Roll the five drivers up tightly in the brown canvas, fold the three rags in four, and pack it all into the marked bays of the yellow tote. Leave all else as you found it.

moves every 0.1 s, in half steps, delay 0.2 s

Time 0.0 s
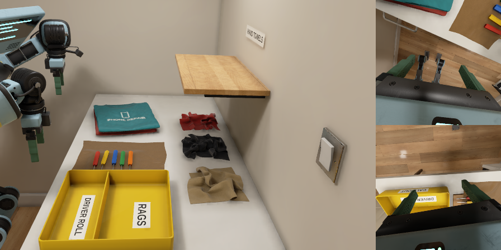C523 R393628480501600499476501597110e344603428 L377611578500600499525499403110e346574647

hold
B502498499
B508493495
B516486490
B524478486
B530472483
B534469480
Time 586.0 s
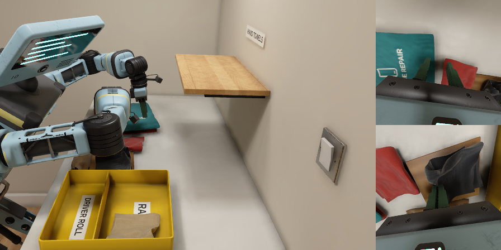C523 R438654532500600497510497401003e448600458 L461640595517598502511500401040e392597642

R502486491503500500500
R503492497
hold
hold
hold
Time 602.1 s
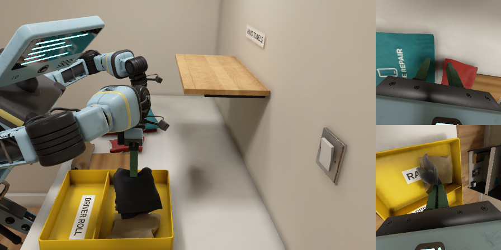C523 R469631454505588453508453412003e436580409 L461640595517598502511500401040e392597642

R502516486
R501520496
R499516510
R497510524
R498506533e509486529
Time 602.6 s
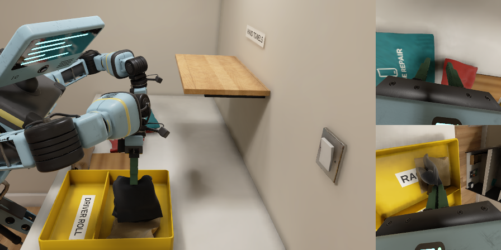C523 R469635450505587451510450414003e436582407 L461640595517598502511500401040e392597642

R498506533e505474534
R498508530e505480531
R498510527
R498514527
R498514527
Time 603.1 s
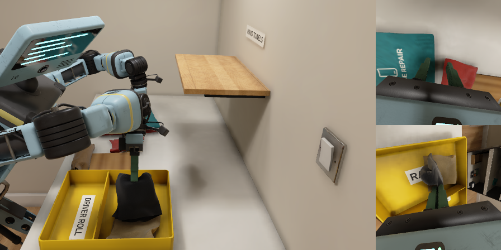C523 R469637458506587450510450414003e438579414 L461640595517598502511501401040e392597642

R497514524
R497516524
R497518521
R497520521
R497520521
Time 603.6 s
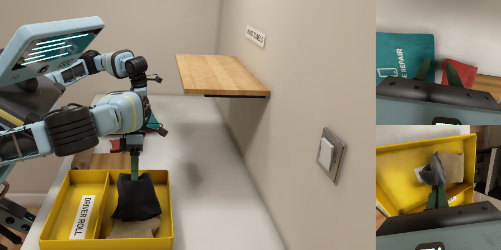C523 R468641465506587451510450414003e440580420 L461640595517598502511501401040e392597642

R498520520
R500518516
R499514510
hold
R499502502
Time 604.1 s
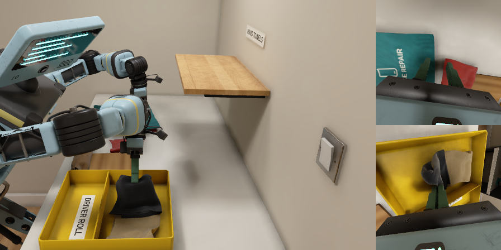C523 R467646470506587451510450414003e443583425 L461640595517598502511501401040e392597642

hold
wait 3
R500504503
R500508506500502500500
R499514510
R499518513e504500514
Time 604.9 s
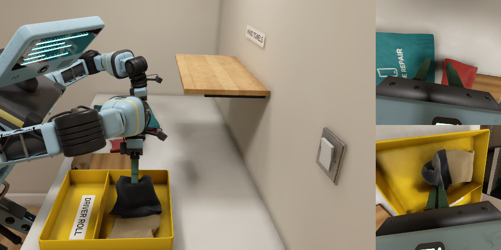C523 R467647471506587451510450414003e443584425 L461640595517598502511501401040e392597642

R499520513
R499520513
R499522513499500502500
R499520513
R499520513
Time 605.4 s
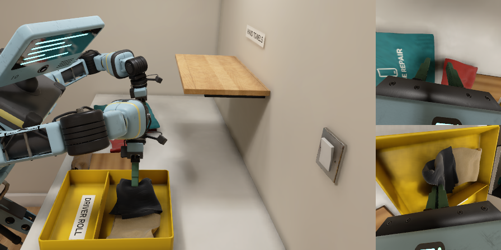C523 R467652474505587450509450414003e445585429 L461640595517598502511501401040e392597642

R499520513
R499520513
R498520511
R499516510
R499512507
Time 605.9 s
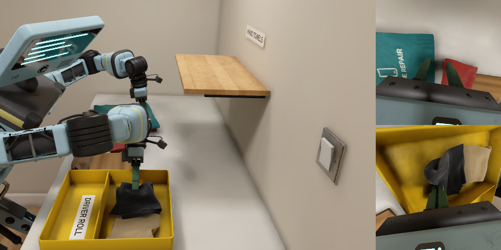C523 R467658478505587450509450414003e446589433 L461640595517598502511501401040e392597642

R500506503500502500500
R500502500
hold
hold
R500500506506498500500
R499500510510498501500
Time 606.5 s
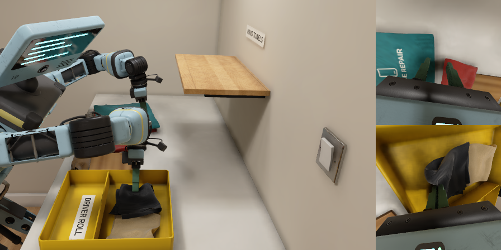C523 R467660479504587450508450414003e447591434 L461640595517598502511501401040e392597642

R498500511513500501500
R498502511511500499500
hold
R500500503
hold
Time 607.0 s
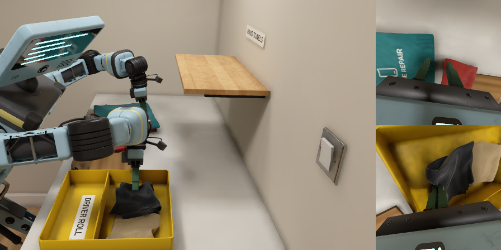C523 R466660481505590457509457410003e447591432 L461640595517598502511500401040e392597642

hold
R500500500502500501506
R500500500502500501514
R502500501502500501500
R502500501502500501500
hold
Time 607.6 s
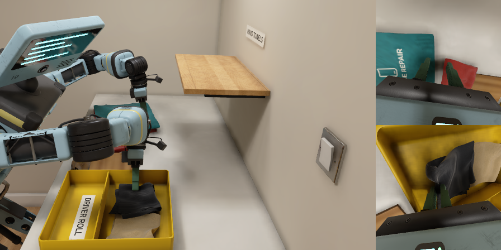C523 R466660482504591459510458410017e447591432 L461640595517598502511500401040e392597642

hold
R497492503503500500500
R498482509506500500500
R498472511508500499500e494482495
R497468513510500501500e492478493
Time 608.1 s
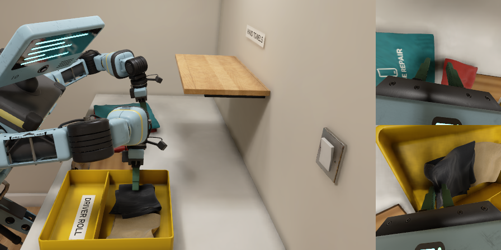C523 R466660482504592460510460409017e447591431 L461640595517598502511500401040e392597642

R498464514510500501500
R498462514513500501503
R497464513513500501500
R497464513513500501500
R499470510510500501500
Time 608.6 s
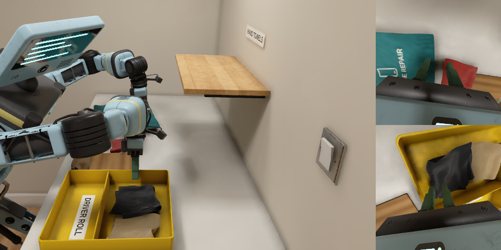C523 R466651486504595469510468406020e445587429 L461640595517598502511500401040e392597642

R498478506507500501500
hold
R500498500
hold
hold
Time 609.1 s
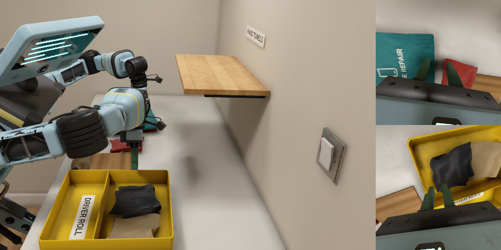C523 R465644488503597476510476403020e444585426 L461640595517598502511500401040e392597642

R494496516504500501503
R486492531509500502509
R478490547511500502500e501492520
R470490559514502502506
R462496565514502502500
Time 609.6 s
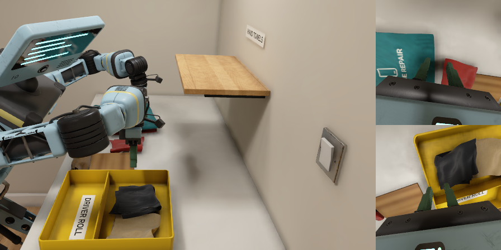C523 R463643492502598481510480402029e444585427 L461640595517598502511501401040e392597642

R457504564513500501506
R456512560513500501500
R454516558513500501505e505502531
R454520555511500502500
R457524552510500501503
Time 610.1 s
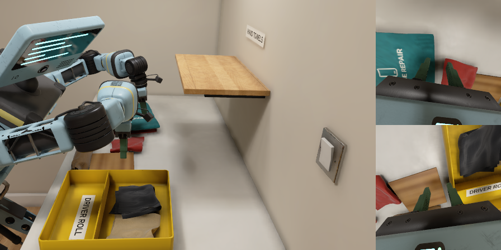C523 R452644509501600493510493401046e446585435 L461640595517598502511501401040e392597642

R459532549507500501500
R459538547504500501500
R467548538e505518537
R476556527e505520531
R488552514
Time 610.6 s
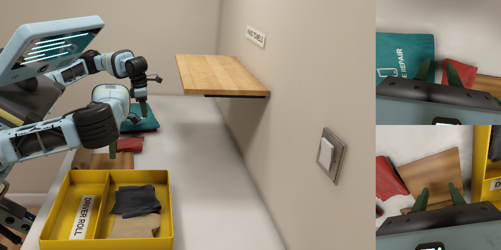C523 R440652523500600499510499401049e447588445 L461640595517598502511501401040e392597642

R497540503
R500522500
hold
hold
hold
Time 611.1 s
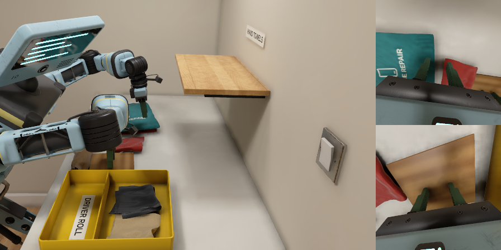C523 R438662525500600500510500400049e448593450 L461640595517598502510501401040e392597642

R501500498
R501502498501500498500
R500506497
R498508499
R500508500
R500508500
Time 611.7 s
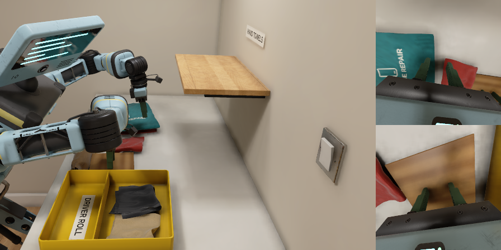C523 R438663525500600500510500401049e448594449 L461640595517598502511500401040e392597642

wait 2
R502508501
R503508500
R507506498
R510506495502502501500
R511506494
R511508494502502501500
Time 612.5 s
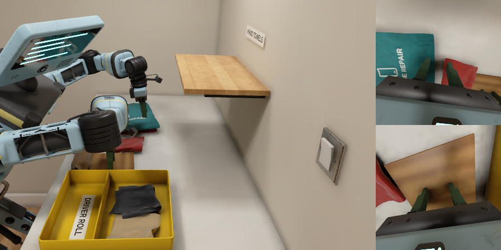C523 R438663525501600500510500400049e448594450 L461640595517598502511500401040e392597642

R511508494
R511506494500502503500
R511506494
R510508495
R505508497
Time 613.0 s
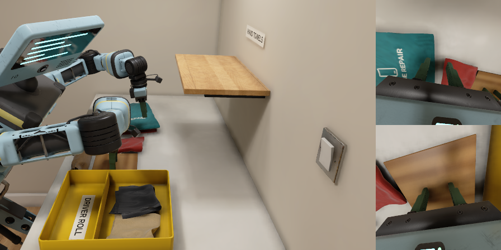C523 R441663523500600500508500400049e448595448 L461640595517598502511500401040e392597642

hold
hold
hold
R502508494
R502506491
R502506491
